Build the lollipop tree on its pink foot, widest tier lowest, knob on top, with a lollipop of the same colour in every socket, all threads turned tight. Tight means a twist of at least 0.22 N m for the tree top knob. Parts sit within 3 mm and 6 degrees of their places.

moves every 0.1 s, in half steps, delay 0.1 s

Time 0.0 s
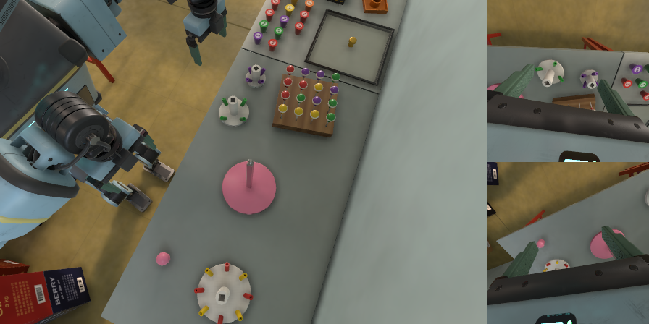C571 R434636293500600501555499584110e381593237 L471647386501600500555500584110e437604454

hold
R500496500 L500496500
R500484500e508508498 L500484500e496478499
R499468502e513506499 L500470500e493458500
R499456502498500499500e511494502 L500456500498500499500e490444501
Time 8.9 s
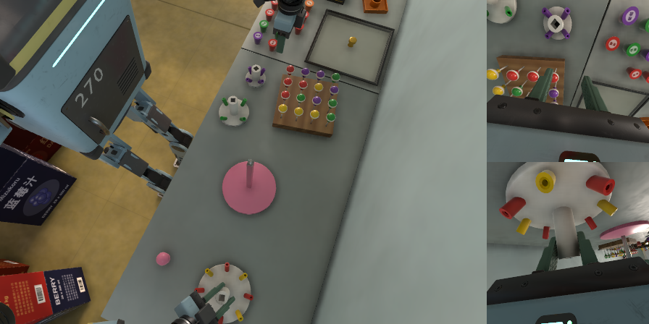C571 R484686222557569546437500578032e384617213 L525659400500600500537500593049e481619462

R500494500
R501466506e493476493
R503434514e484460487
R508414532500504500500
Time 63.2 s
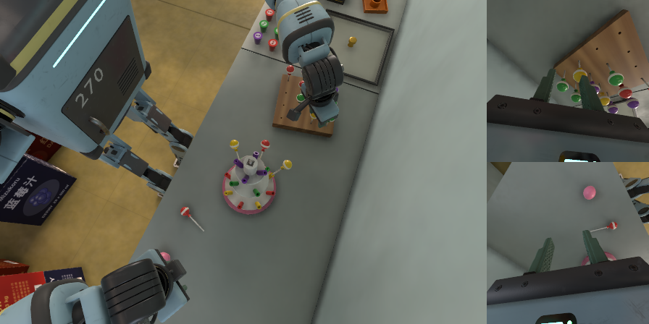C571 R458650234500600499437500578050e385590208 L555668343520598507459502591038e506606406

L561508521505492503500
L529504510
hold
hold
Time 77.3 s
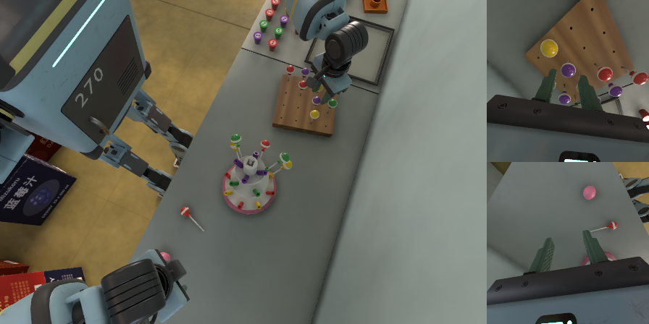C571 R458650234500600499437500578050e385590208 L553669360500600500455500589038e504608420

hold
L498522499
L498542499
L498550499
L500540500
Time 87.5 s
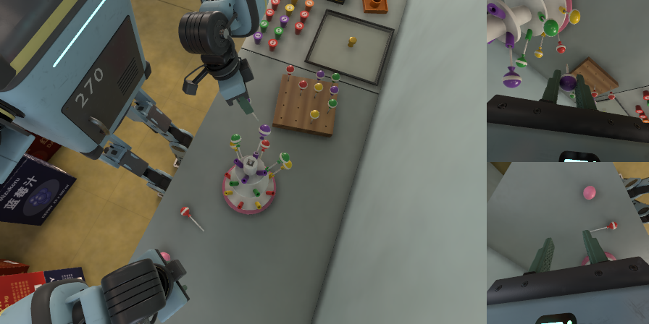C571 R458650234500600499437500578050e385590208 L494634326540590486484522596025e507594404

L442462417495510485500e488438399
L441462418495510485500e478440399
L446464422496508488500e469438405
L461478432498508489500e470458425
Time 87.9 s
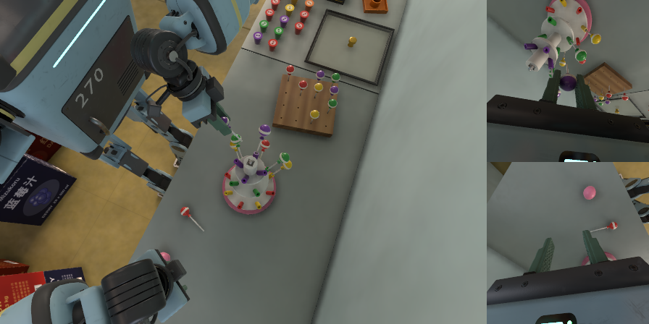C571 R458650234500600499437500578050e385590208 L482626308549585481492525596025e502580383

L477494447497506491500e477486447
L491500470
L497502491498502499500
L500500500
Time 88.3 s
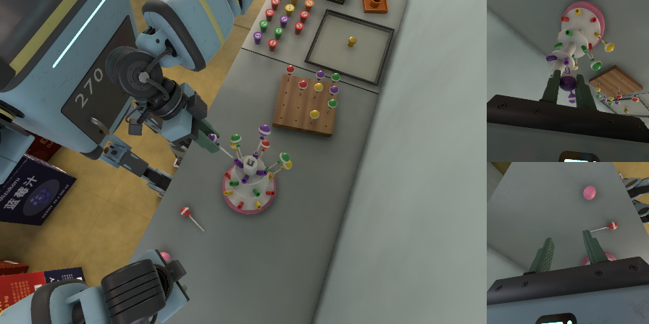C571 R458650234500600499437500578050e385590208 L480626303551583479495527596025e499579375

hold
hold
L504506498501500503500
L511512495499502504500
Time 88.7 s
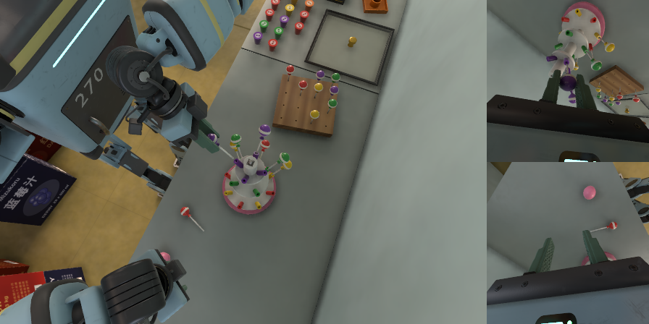C571 R458650234500600499437500578050e385590208 L480626303550584479496527596025e500579376

L515516495
L515518495
L514522493
L514524493
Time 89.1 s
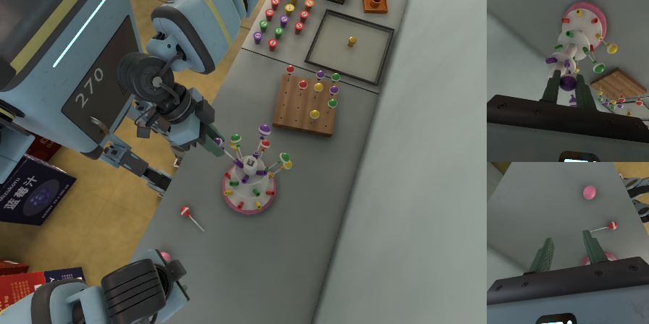C571 R458650234500600499437500578050e385590208 L483630301549584478496527596025e500582377

L509516497
R502498504 L504506501500500500522
R519488522500504500500 L502502501
R539478542500508500500
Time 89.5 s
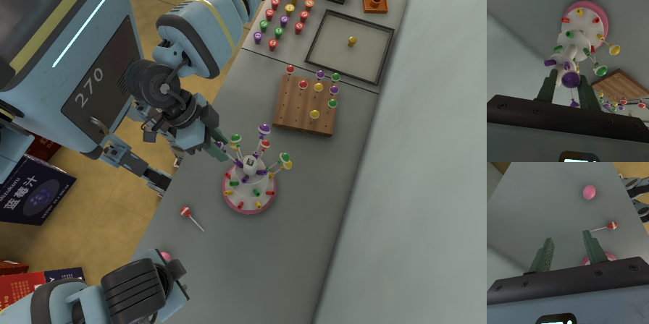C571 R459649236500600500438500579050e387590208 L485632301549584479496527596047e501583377

R553468558500510500500
R557464566500512500500
R559464570500512500500 L500500500
R559464570500512500504e582478528 L497496501
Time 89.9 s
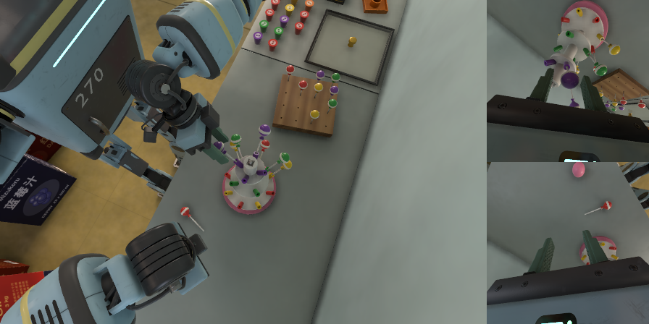C571 R471642250500600500445500584050e403588212 L485632301549584479496527596047e501583377

R559464570500514500500e581474534 L486470510
R559464570499514497508 L479444525501500503500
R557464573501512498500 L500440550503500509500
R556470575500512500510 L527458575508500517500e524482580
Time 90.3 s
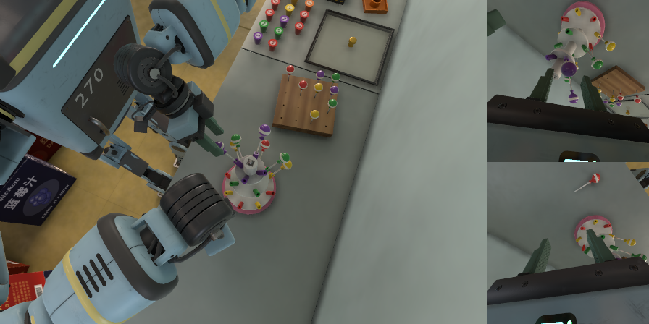C571 R483634265500600500454500589062e420583220 L482623306546586479495526597047e502579381

R558472579500512500500 L547482593510500521500e527496604
R554476581500512500511 L550504595510500521500
R548484584500514500500 L548526594510500521500
R541490584501514498508e559486560 L546536590510498521500
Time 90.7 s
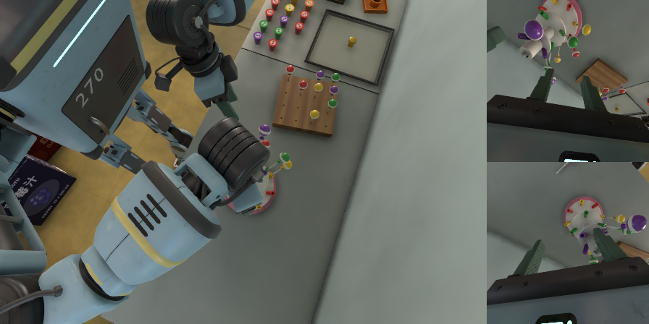C571 R495629285499600500464500593090e436580233 L494624329531594486492517598047e506581404

R531498577501510498500 L546546590510498521500
R522504562500508500500 L546550587510500521500
R512506537 L544554586510500521500
R504502512501502498500 L544554586508500520503e482526586
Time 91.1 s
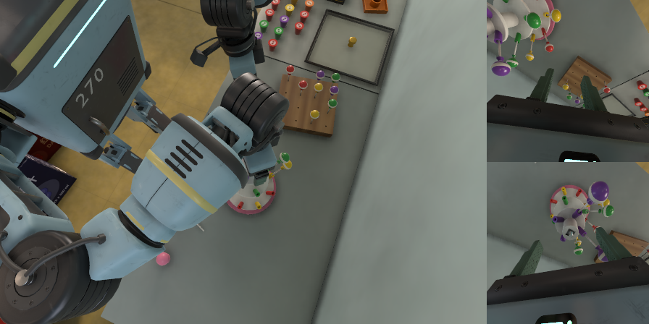C571 R499629296499600500468500595091e444579242 L502634346517598492489510599047e505589425

L543554583510500518500e478520581
L542552582510500518500
L538546573508500517500
L532540561507500514500
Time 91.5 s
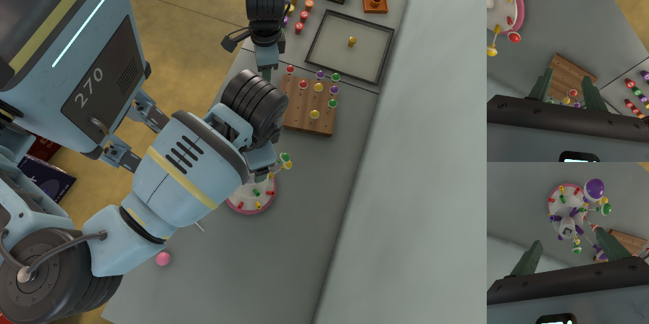C571 R499629296500600500469500595091e443579242 L512646365502600499489501599050e500594441

L519522534
hold
L500500500
hold
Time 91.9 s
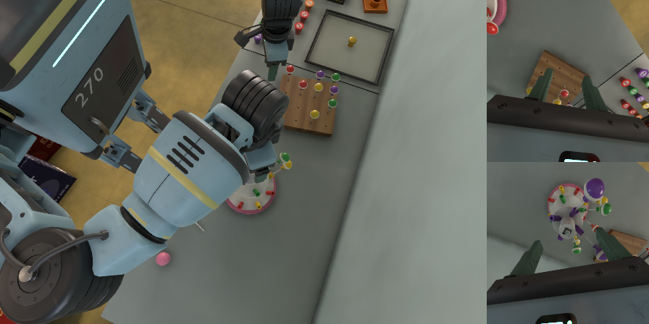C571 R499629296500600500468500595091e443579242 L513648367500600500489500599050e499595443

R500506500
R500530500499498502500
R499556497
R499576497500498500500
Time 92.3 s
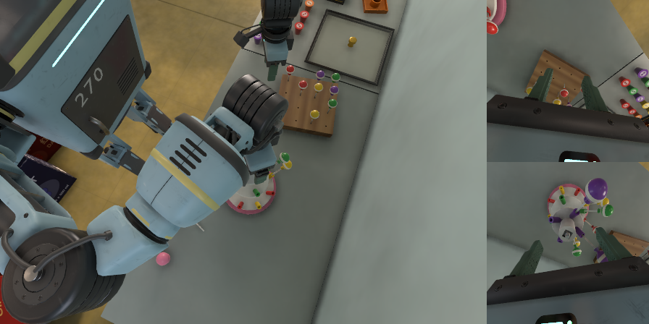C571 R499635296499600500468500595091e444582242 L513648368500600500489500599050e499595443

R501584498
R500572500
R500550500e502518501
R500526500
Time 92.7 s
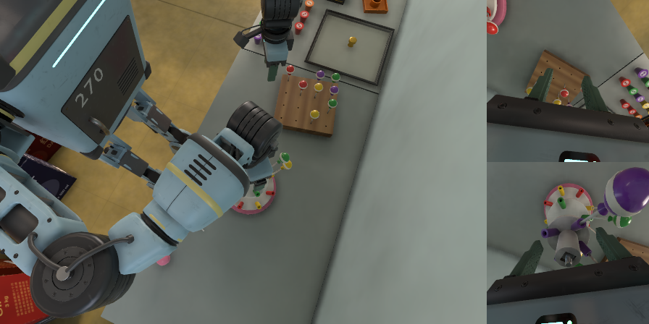C571 R499651296500600500467500594091e444590242 L513648367500600500489500599050e499595443

hold
hold
R500500500500498500471
L500500500
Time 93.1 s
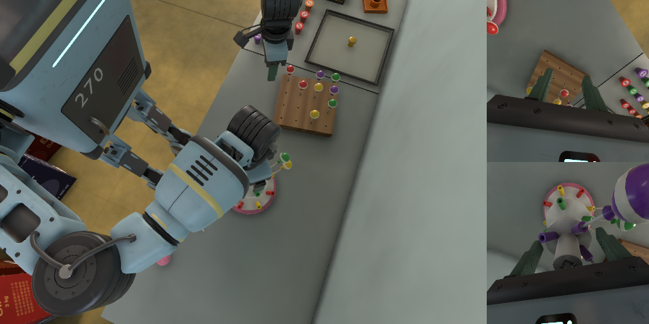C571 R499651296500600500467500594085e444590242 L513648367500600500489500599050e499595443

hold
hold
hold
R500500500500494500500
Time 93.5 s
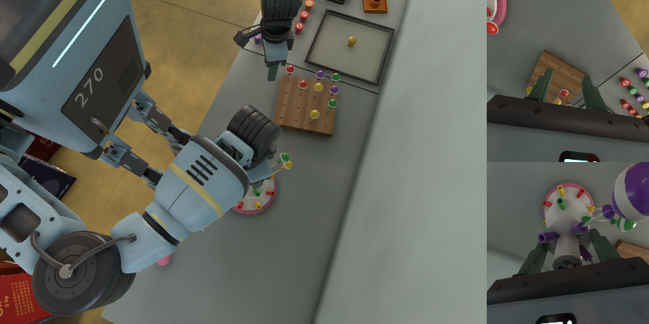C571 R499651296500600500466500594073e444590242 L513648367500600500489500599050e499595443

R501500498500488500500
R501500498498484499500
R501500498498482499500
R501500498500480500500
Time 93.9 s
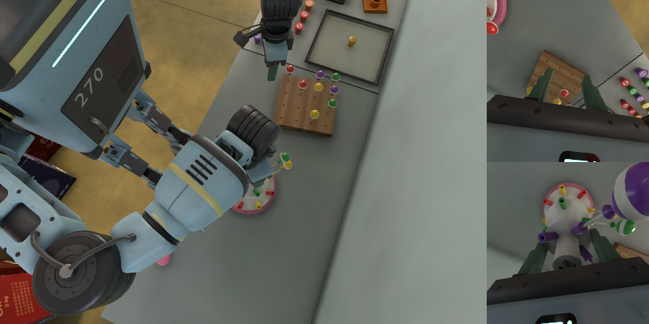C571 R499651296500600500457500590073e444590242 L513647368500600500489500599050e499595443

R501500498500470500500
R501500498500460500500
R499498497497452501500
R499498497497444501500
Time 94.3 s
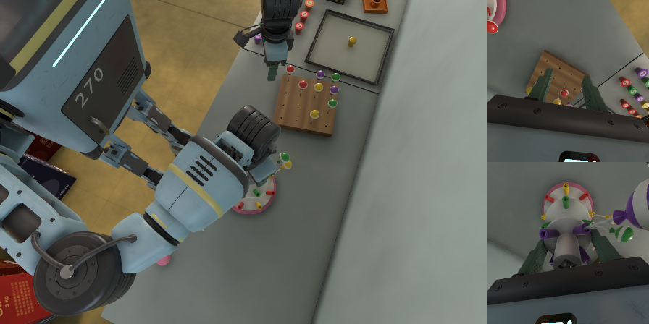C571 R499651296500600500438500579073e444591242 L513648368500600500489500599050e499595443

R501500498500438500500
R502498501500426500500e500494500
R499498502500416500500
R501498503500406500500
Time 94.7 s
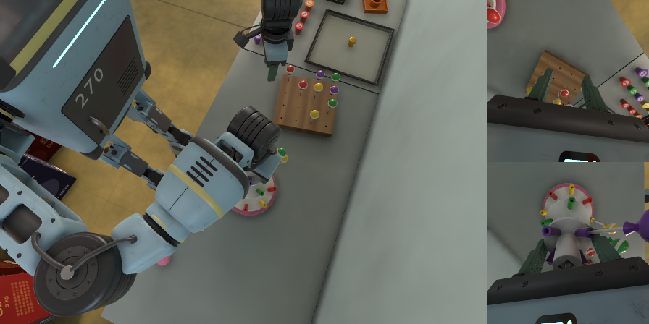C571 R499652296500600500409500541073e444591242 L513648367500600500489500599050e499595443

R501496503500402500500
R500496500500400500500e500492500
R501496498498398499500
R501496503501398498500
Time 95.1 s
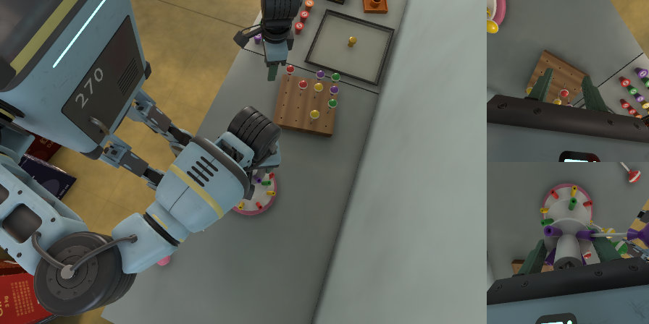C571 R499651296499600500407499463073e444590242 L513647367500600500489500599050e499595443

R501498503500400500500
R502498501501402498500e499496497
R503498499501402498500
R498498499499402502500
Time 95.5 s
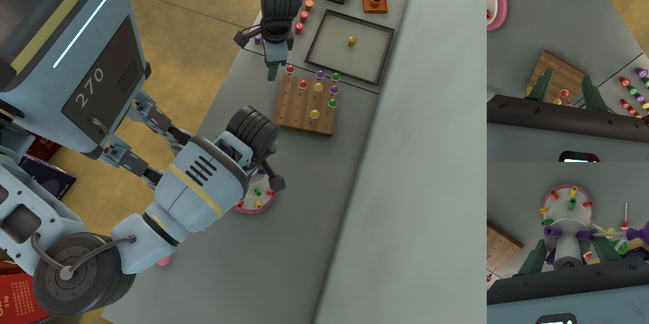C571 R499651296501600500454501411073e444590242 L513648367500600500489500599050e499595443

R501498503504404501500e498498499
R503498499501412498500
R498498503501420503500
R501498506503432499500
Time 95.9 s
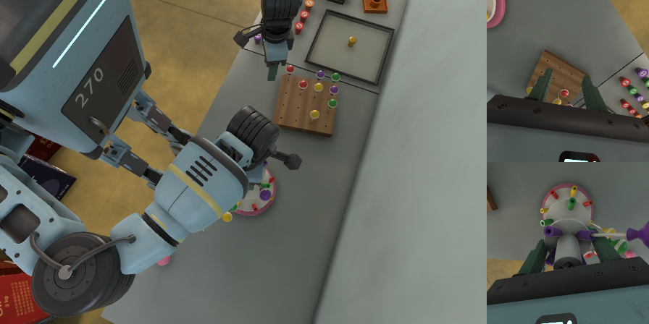C571 R499651296501600500508500400073e443590241 L513648367500600500489500599050e499595443

R499498502499446502500
R501498503503460499500
R500498500500472500500
R499498502499484502500
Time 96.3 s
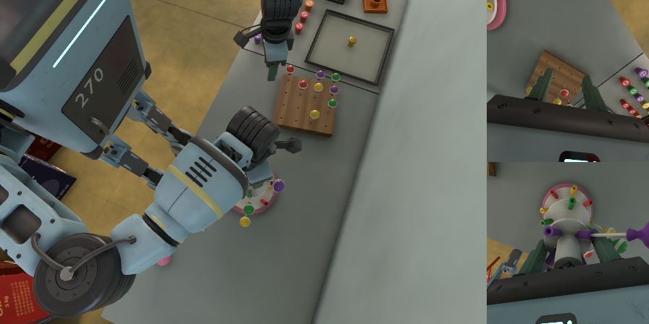C571 R499651296500600500539500408073e444591241 L513648367500600500489500599050e499595443

hold
hold
R501498503502496501513
hold
hold
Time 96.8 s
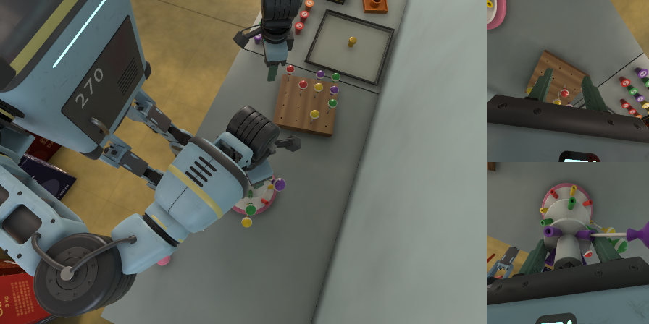C571 R499651296500600500540500408086e444591241 L513647367500600500489500599050e499595443

hold
R498494499500498500500
R498464499e498474499
R500430500
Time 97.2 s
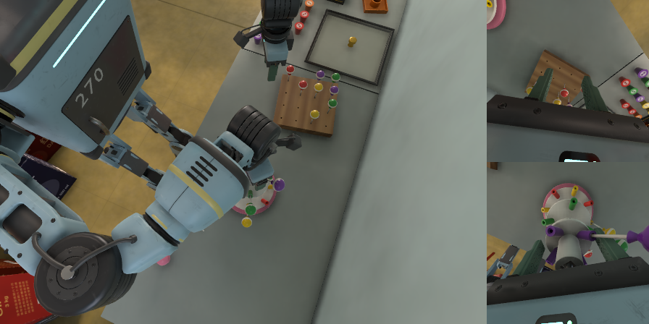C571 R499650296500600500541500409086e443589241 L513648367500600500489500599050e499595443

R498408503
R491404511498504499497
R473416535498512492500
R454442556497520486500e497456505
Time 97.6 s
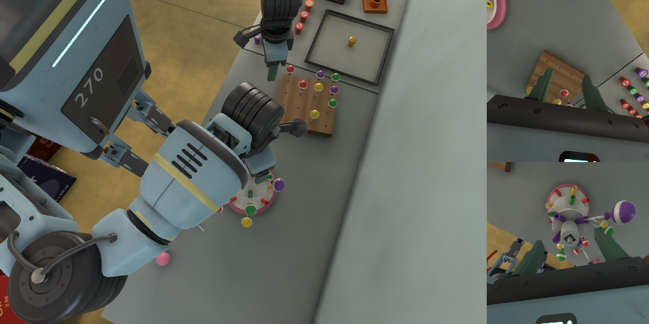C571 R498631298502600500539499408083e443579242 L513648367500600500489500599050e499595443

R442470560497528483500e496464502
R439490549496532481494e494474501
R443512529496532481500e493488496
R445528512496532481500e490496489
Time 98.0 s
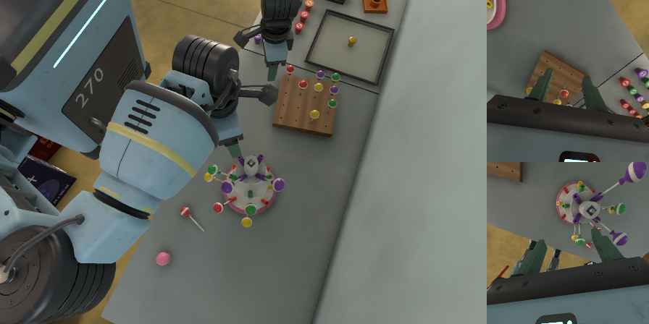C571 R484626309517598495516492402077e442573242 L513647368501600500489500599050e499595443

R448550495498532482500
R452558483497532479494
R455570470497532479500
R456578462496532481494
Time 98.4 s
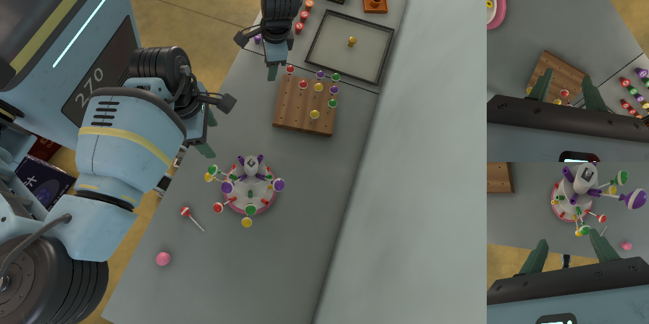C571 R473638306529595487491489401071e439577238 L513648367500600500489500599050e499595443

R457584455496532481500
R457586453494534480495
R456586454494532480500
R456586454495532478495
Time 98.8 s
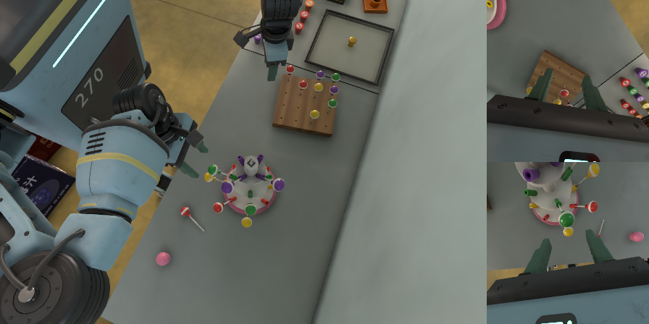C571 R465654297537590477469489406060e437589234 L513648367500600500489500599050e499595443

R457586453497532479500
R457586453496532481495
R455584452494532480500
R456582454494532480496
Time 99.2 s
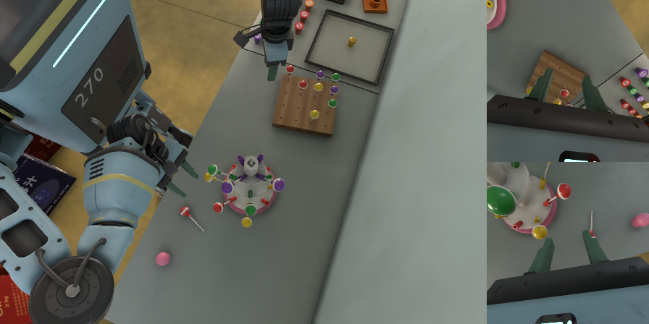C571 R456673287543583466446493416050e433606232 L513647367500600500489500599050e499595443

R461572460498528482500
R469558468497522486500
R482534481498512492500
hold
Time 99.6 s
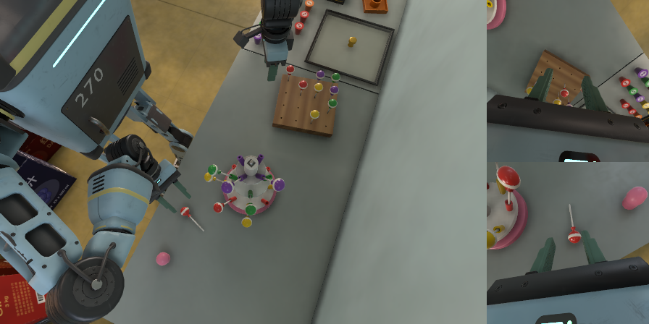C571 R448687279546577455431499428046e428617231 L513648367500600500489500599050e499595443

hold
hold
hold
R502520497e502502504
R505538492e501508503
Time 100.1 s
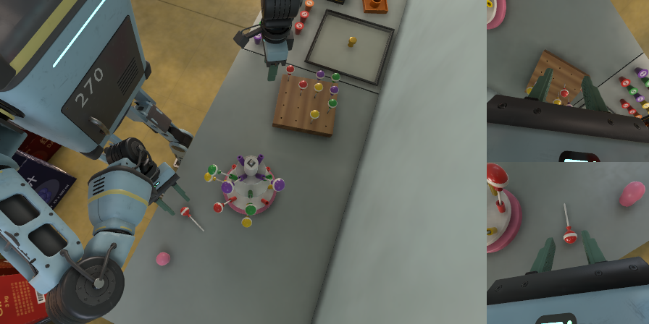C571 R448689279546577455431499428046e428617232 L513647367500600500489500599050e499595443

R508538488
R509530489
R511520490501498498500
R508516491
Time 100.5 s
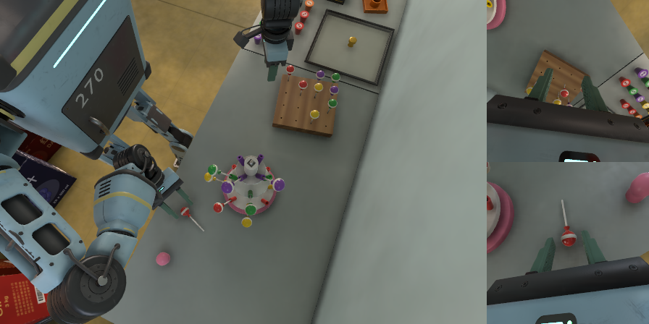C571 R450696277546577455431500428046e427619232 L513647367500600500489500599050e499595443

R504510493500500500500
hold
hold
R500500500500500500475
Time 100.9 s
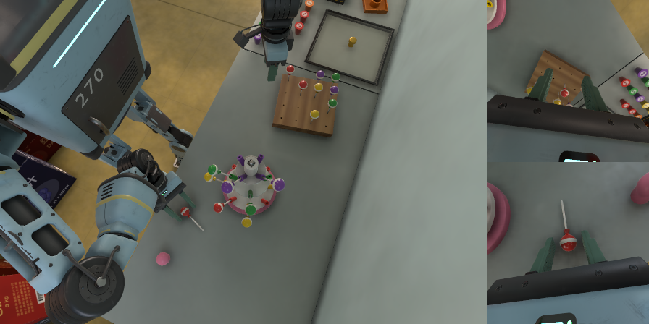C571 R451697276546577455431500428046e427619231 L513648367500600500489500599050e499595443

R500500500
hold
hold
hold
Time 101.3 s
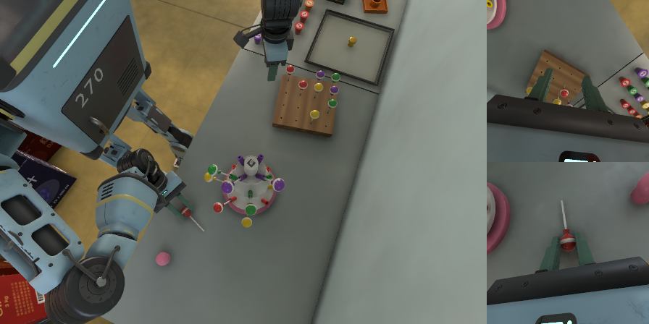C571 R451697276546576455431500428025e427619231 L513648367500600500489500599050e499595443

hold
R500494500500500500494
R502464501502502501500
R505438496504504501500
R515446488514512504500
R525470480521522509500
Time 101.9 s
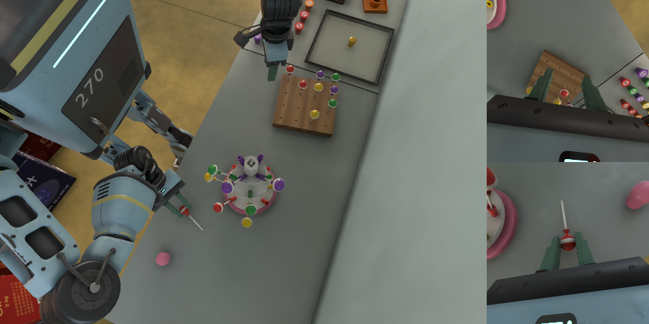C571 R451689275545578456429501429025e425613227 L513647367500600500489500599050e499595443

R531484478527526510500
R533490479528526509500
R533492479528526509500
R533494479527526510500
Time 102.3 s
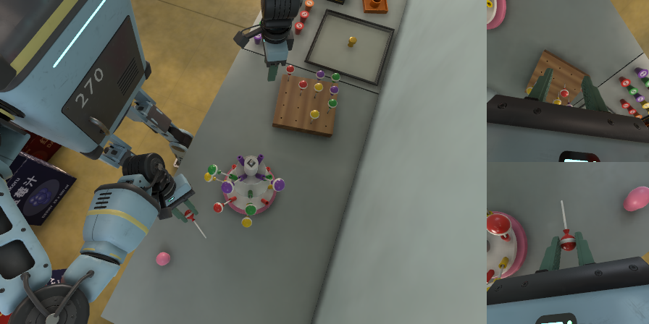C571 R458685271531588465417507445025e419606221 L513648367500600500489500599050e499595443

R533492479527526510500
R533490479528526509500e482478488
R532490480528526509500
R533490479528526509500
